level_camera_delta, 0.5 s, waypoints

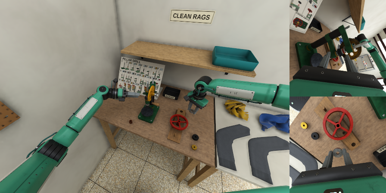R 308 555 477, 0 100 0, -57 0 82, 33. L -50 483 542, 98 19 10, 21 -77 -60, 49. Head -5 42. Camera 692, 0 67 74, 100 0 0

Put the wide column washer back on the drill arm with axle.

R432400539500435500467 L529554480586510541500
